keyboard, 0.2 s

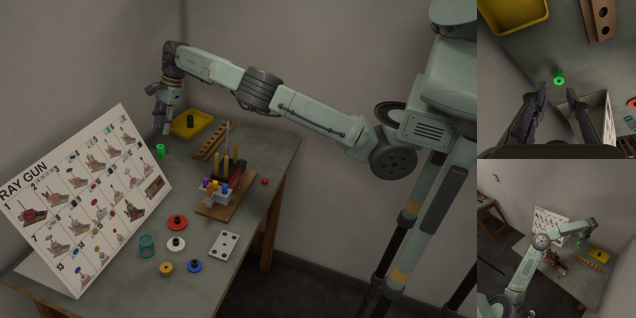R -212 688 1059, -21 96 -19, 65 -1 -76, 36. Base. Camera 1571, 4 61 79, 100 -6 0

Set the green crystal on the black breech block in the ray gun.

> a3 f21 s7 q3
